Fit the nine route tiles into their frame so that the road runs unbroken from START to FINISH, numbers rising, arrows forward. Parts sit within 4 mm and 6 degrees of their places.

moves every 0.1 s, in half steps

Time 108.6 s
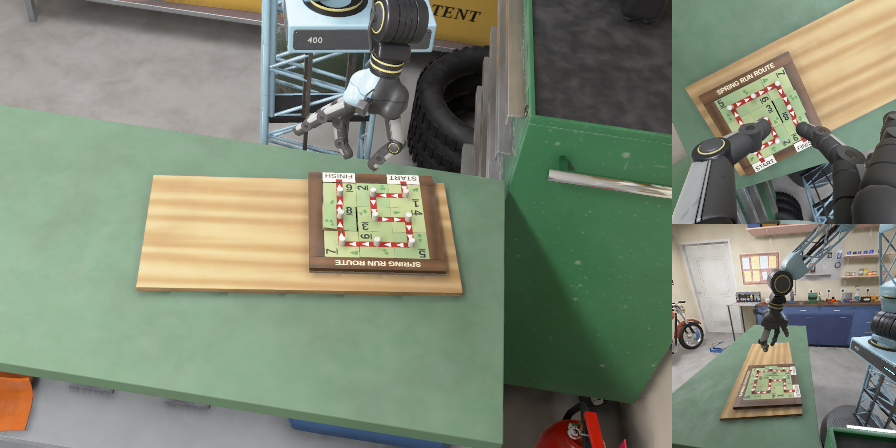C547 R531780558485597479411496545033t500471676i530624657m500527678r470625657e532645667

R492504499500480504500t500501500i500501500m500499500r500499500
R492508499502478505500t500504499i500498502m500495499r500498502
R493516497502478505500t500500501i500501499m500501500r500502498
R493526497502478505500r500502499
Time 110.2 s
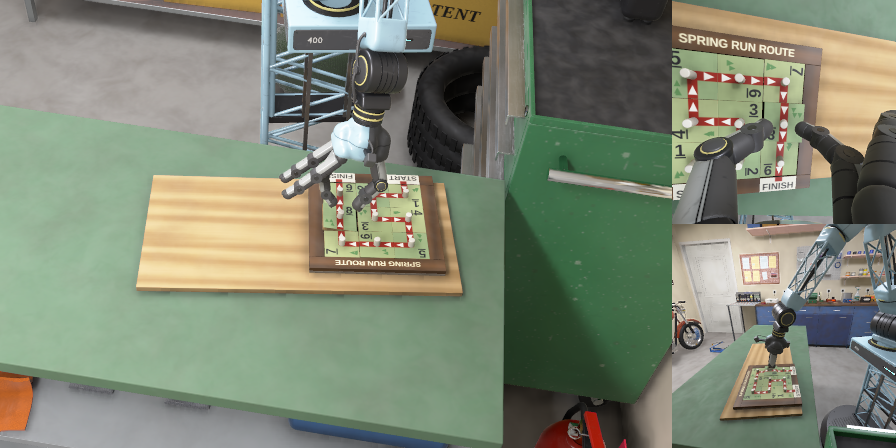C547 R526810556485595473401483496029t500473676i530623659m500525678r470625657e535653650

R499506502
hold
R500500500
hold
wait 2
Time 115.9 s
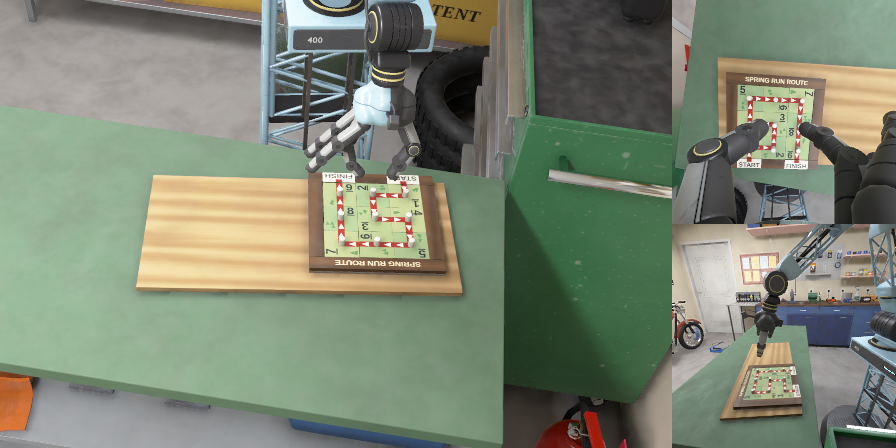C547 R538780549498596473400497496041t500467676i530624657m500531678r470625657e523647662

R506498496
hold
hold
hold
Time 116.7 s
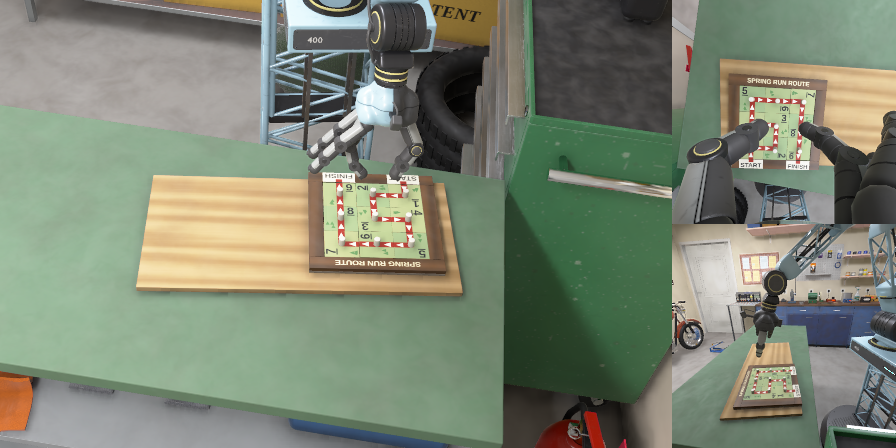C547 R539780548498596473400497496041t500467676i530624657m500531678r470624657e523647661

hold
hold
hold
hold
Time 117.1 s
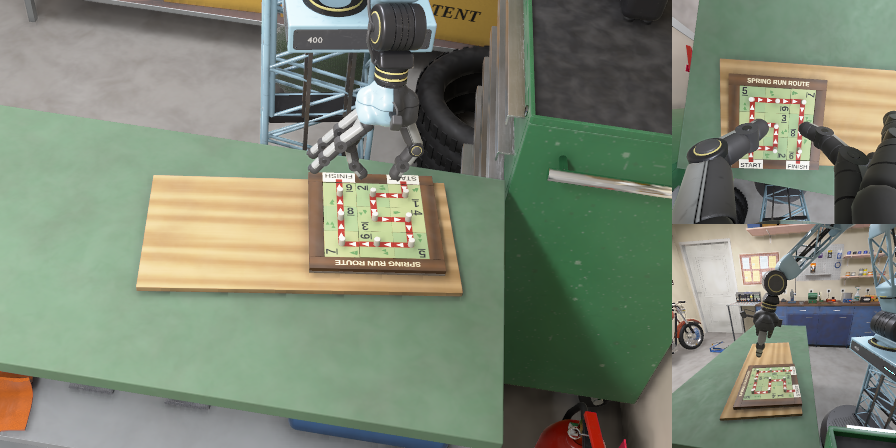C547 R539780548498596473400497496041t500467676i530624657m500531678r470624657e523647661

done
